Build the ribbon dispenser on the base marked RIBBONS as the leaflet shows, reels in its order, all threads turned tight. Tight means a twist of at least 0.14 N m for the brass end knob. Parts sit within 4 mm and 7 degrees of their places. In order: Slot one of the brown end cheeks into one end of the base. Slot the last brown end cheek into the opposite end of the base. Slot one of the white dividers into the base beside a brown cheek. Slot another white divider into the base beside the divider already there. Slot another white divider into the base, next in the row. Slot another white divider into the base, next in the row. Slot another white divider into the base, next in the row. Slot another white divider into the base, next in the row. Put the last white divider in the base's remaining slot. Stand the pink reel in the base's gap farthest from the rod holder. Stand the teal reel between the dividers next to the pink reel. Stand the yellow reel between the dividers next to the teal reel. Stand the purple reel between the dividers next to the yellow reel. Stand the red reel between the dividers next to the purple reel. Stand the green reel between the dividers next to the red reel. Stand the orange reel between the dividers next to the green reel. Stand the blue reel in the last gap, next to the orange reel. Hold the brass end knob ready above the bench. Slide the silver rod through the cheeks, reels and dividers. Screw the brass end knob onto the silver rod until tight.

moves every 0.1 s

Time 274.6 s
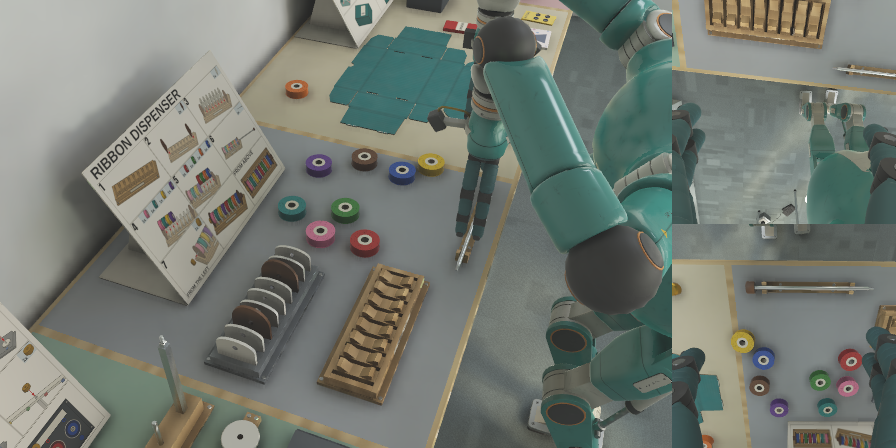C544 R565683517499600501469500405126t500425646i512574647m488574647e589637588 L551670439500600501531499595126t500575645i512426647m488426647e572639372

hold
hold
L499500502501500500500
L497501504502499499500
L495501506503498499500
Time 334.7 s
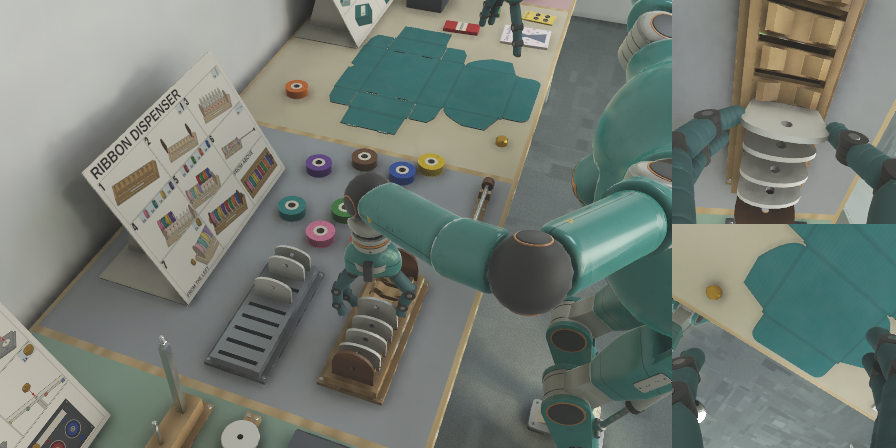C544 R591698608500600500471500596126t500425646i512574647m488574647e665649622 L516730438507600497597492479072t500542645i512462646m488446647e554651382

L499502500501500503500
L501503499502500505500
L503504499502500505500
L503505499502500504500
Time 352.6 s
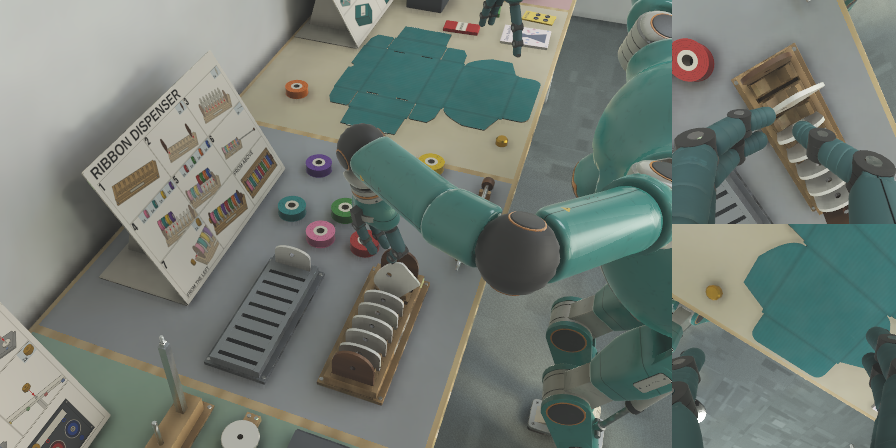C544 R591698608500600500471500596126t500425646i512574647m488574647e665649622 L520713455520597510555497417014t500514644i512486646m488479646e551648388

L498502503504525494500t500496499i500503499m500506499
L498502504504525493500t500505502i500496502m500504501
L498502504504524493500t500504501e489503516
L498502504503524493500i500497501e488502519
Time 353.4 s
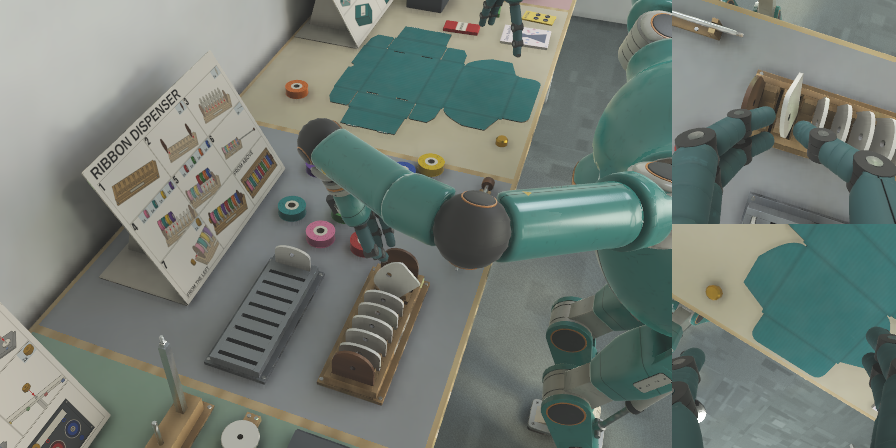C544 R591698608500600500471500596126t500425646i512574647m488574647e665649622 L519715458544590494485501401014t500516645i512485647m488485647e540653403

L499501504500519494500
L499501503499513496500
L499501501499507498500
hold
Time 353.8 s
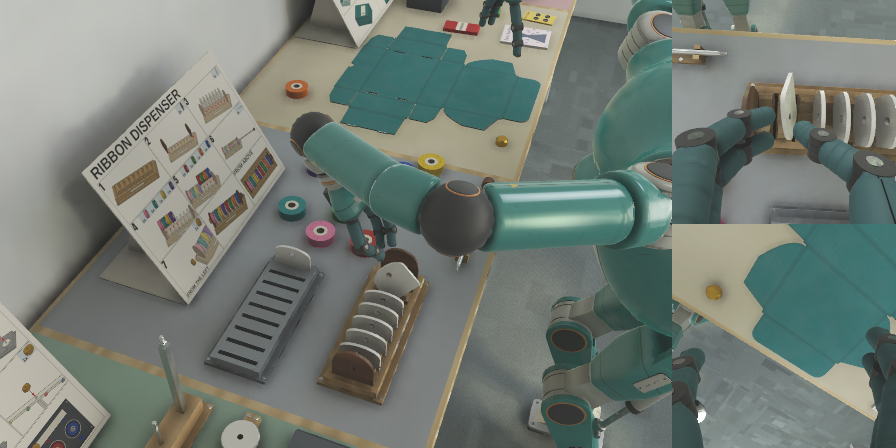C544 R591698608500600500471500596126t500425646i512574647m488574647e665649622 L518715459547587484464502407014t500516645i512485647m488485647e538655410

hold
L506507498
L511514497500500501500e502501491
L511516497e502502492
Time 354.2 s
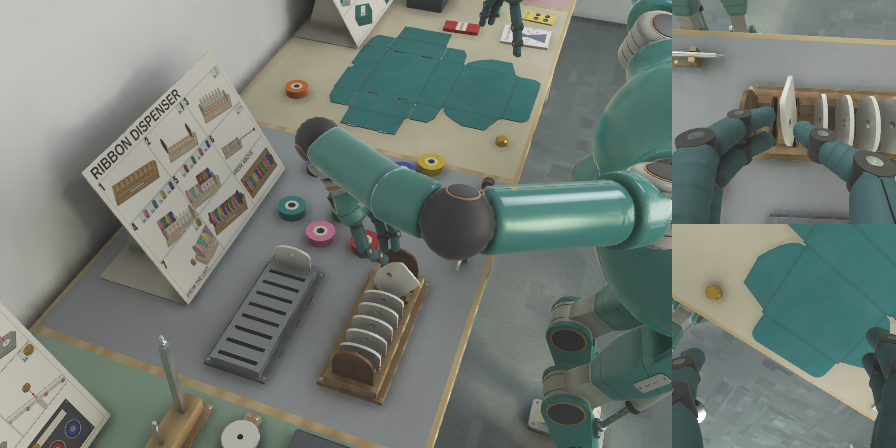C544 R591698608500600500471500596126t500425646i512574647m488574647e665649622 L521718458547587484464502407014t500516645i512485647m488485647e538656408

L508513498e502502494
L507511498e501503495
L505509498e501502496
L503506498
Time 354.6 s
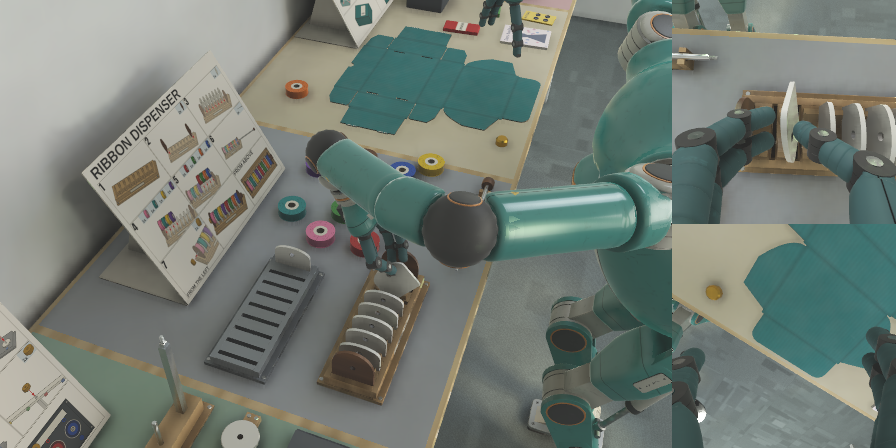C544 R591698608500600500471500596126t500425646i512574647m488574647e665649622 L524723457546587484464502407014t500516645i512485647m488485647e539657406

hold
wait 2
Lt500496500i500505500m500505500
hold
Lt500496500i500505500m500505500
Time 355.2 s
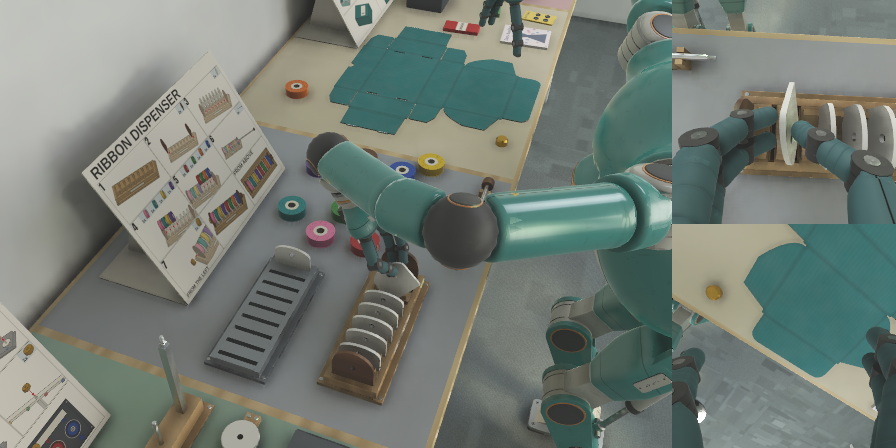C544 R591698608500600500471500596126t500425646i512574647m488574647e665649622 L524723457546587484464502407009t500514645i512488647m488488647e539657406

Lt500496500i500506500m500505500
Lt500496500i500506500m500505500
Lt500501500i500501500m500505500
Lt500497499i500504498m500502499
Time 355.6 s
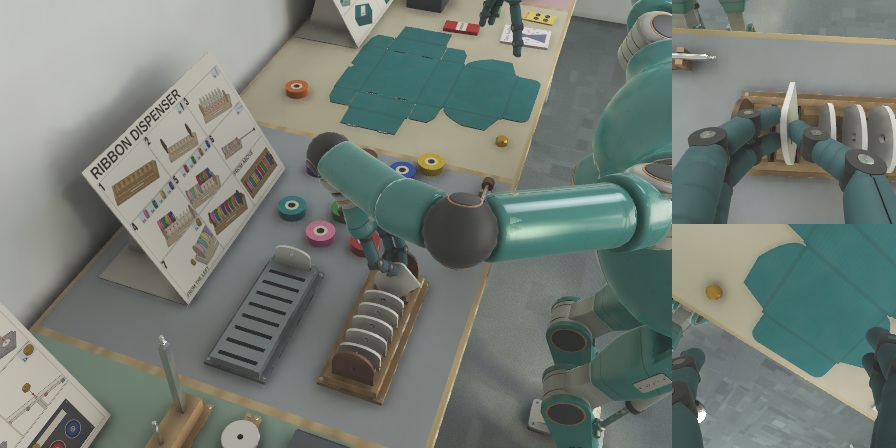C544 R591698608500600500471500596126t500425646i512574647m488574647e665649622 L524723457546587484464502407003t500512646i512491648m488493647e539657406

Lt500491496i500508496m500505497
Lt500484492i500512494m500509495
Lt500484492i500513494m500510495
hold
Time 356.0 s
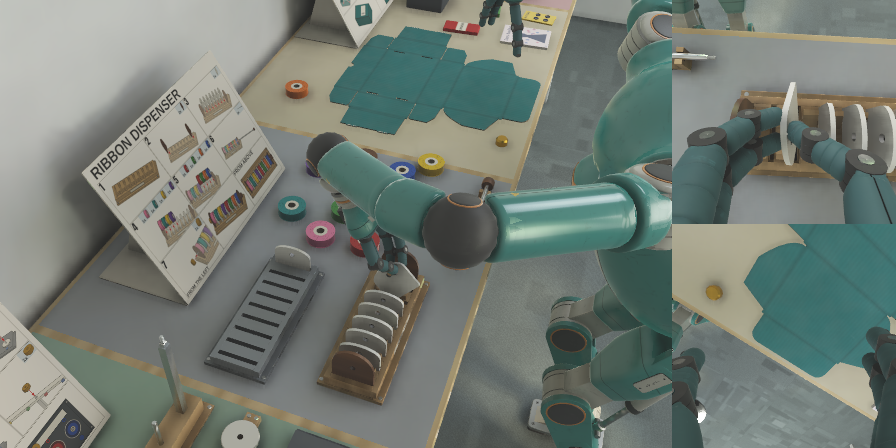C544 R591698608500600500471500596126t500425646i512574647m488574647e665649622 L524723457546587484464502407000t500510645i512492647m488494646e539657406

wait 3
L499499497501500501500
L499499494501500502500
L499499492501500502500
L499499493500500503500
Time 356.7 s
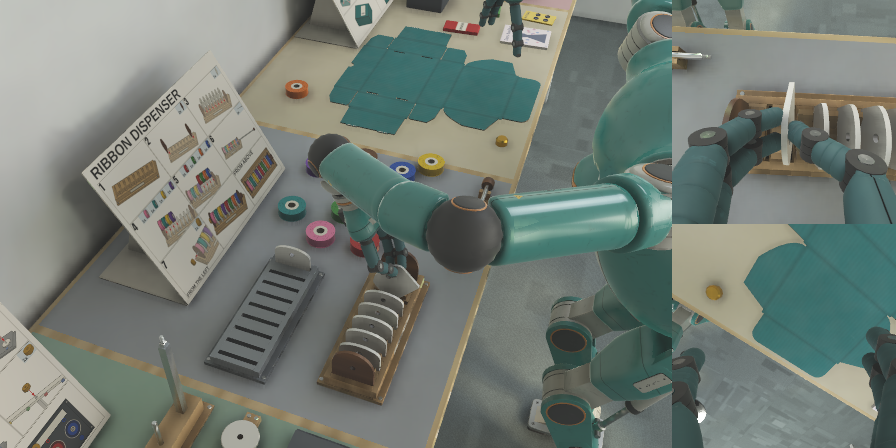C544 R591698608500600500471500596126t500425646i512574647m488574647e665649622 L524723455544588485464502407000t500510645i512493646m488494646e540656403

L499500495500500503500
L499500497501500503500
L500500498501500503500
L501500499501500503500
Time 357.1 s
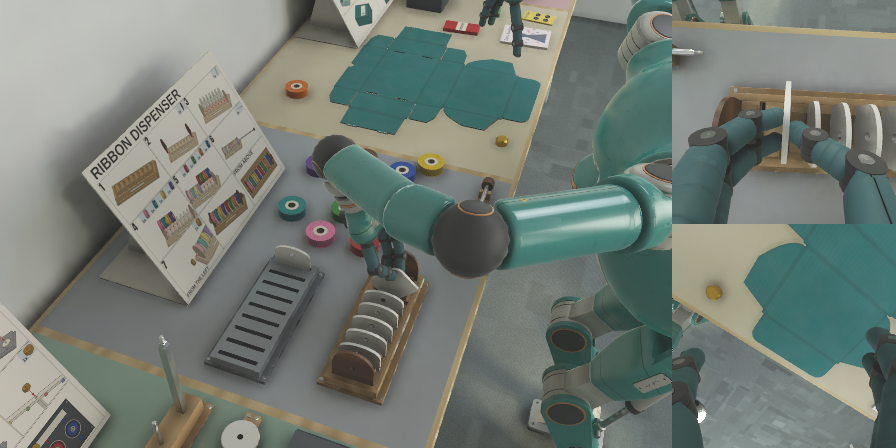C544 R591698608500600500471500596126t500425646i512574647m488574647e665649622 L523723453540590486464501407000t500510645i512493646m488493646e541656401

L501500500501500503500
L500500500501500503500
L500500499501500503500
L501500499501500503500
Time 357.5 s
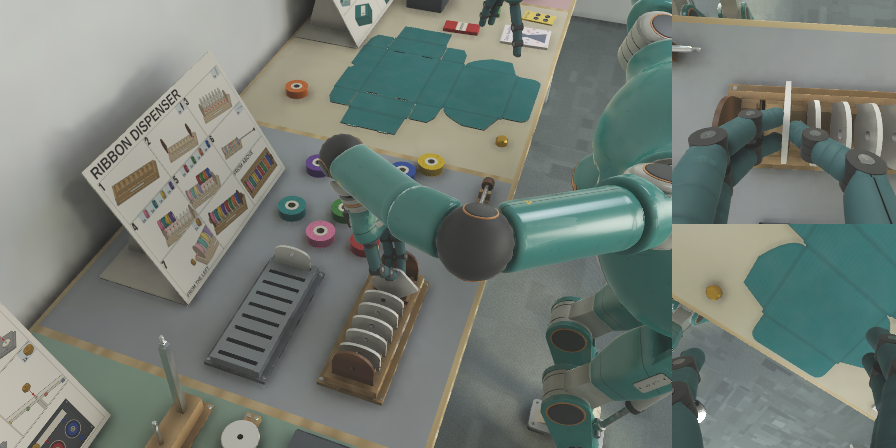C544 R591698608500600500471500596126t500425646i512574647m488574647e665649622 L523723453536592487464501407000t500510645i512493646m488493646e542655399

L501500500502500503500
L501500500502500503500
L500500499501500503500
L500500500501500503500t500485493i500510496
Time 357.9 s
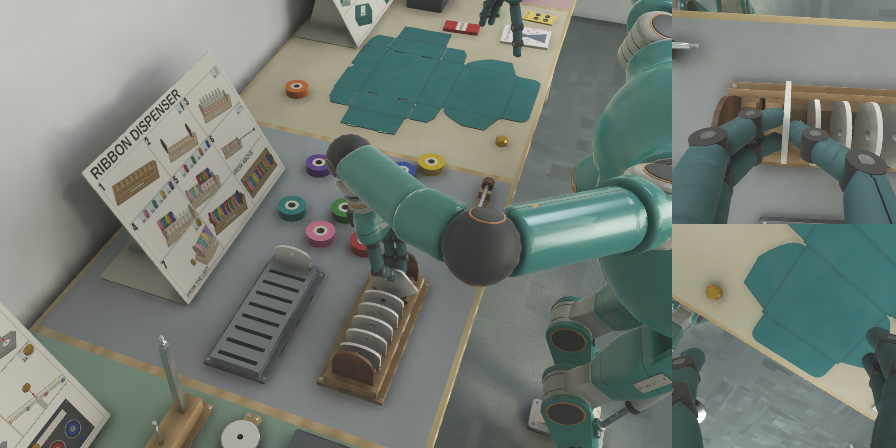C544 R591698608500600500471500596126t500425646i512574647m488574647e665649622 L524723453532594489464502407000t500510645i512493646m488493646e544655396

L501500500501500503500
L501500500501500503500
L500499500501500503500
L500499500501500503500
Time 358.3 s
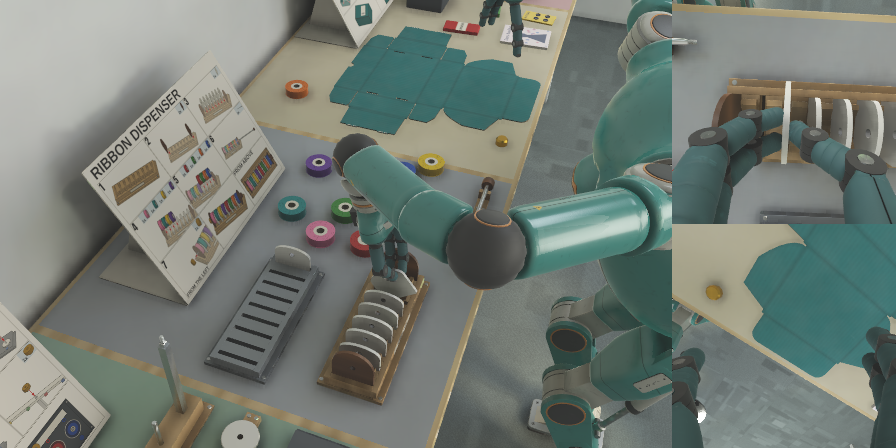C544 R591698608500600500471500596126t500425646i512574647m488574647e665649622 L524723453528596491464502407000t500510645i512493646m488493646e545654395

L501500499501500503500
L501500499501500503500
L501500500501500503500
L501501500501500503500
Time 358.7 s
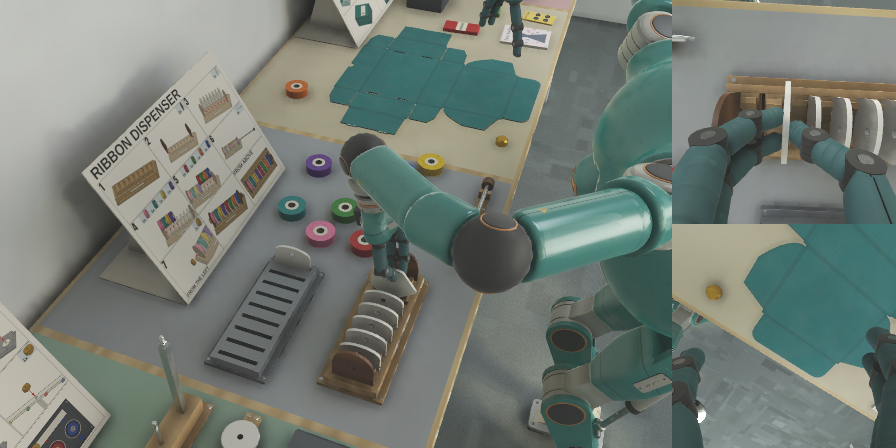C544 R591698608500600500471500596126t500425646i512574647m488574647e665649622 L524723453523597492464501407000t500510645i512493646m488493646e546654393

L501501500502500503500
L501501499501500503500
L500500499501500503500
L501500500501500503500
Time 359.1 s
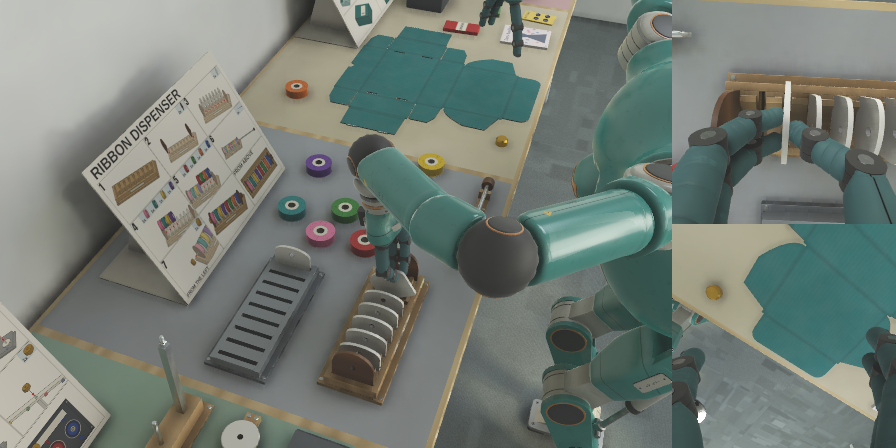C544 R591698608500600500471500596126t500425646i512574647m488574647e665649622 L524724453519598494464502407000t500510645i512493646m488493646e547653391

L501501500501500503500
L501501500501500503500
L501501499502500503500
L501500499502499503500
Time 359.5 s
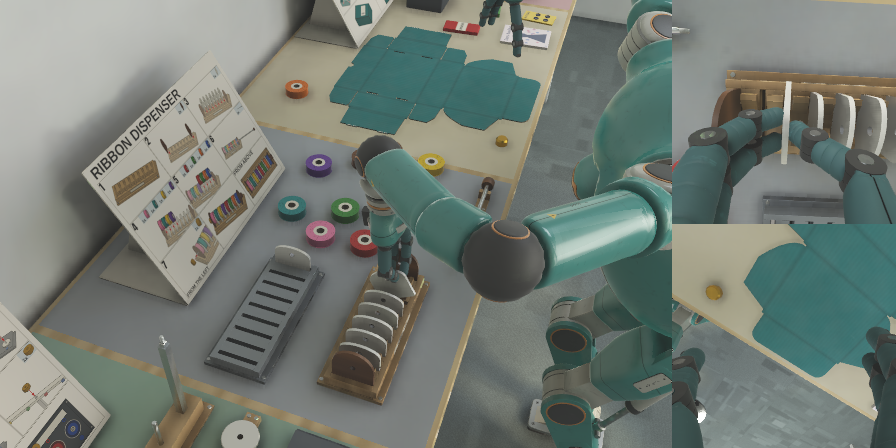C544 R591698608500600500471500596126t500425646i512574647m488574647e665649622 L525724453514599496464502407000t500510645i512493646m488493646e549653389

L501500499501500503500
L500501500501500504500
L500501500501500503500
L501501500501500503500
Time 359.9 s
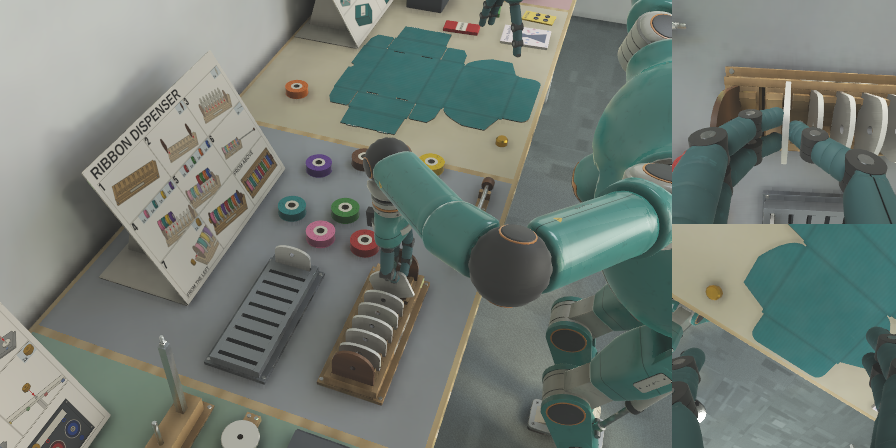C544 R591698608500600500471500596126t500425646i512574647m488574647e665649622 L525724452510600498464502407000t500510645i512493646m488493646e550653387

L501501500501500503500
L501500500501500503500
L501500499501500503500
L501501499501500503500
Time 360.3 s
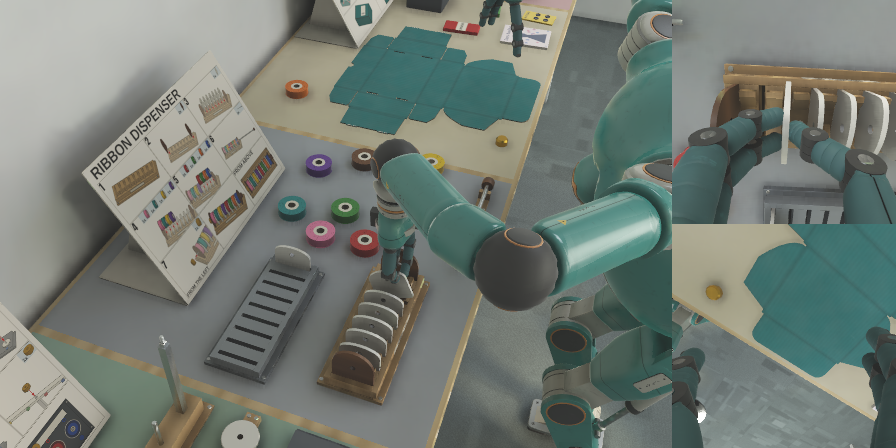C544 R591698608500600500471500596126t500425646i512574647m488574647e665649622 L525725452505600500464501407000t500510645i512493646m488493646e552653385

L501501500501500503500
L501501500501500503500
L501501499501500503500
L501501499502500503500
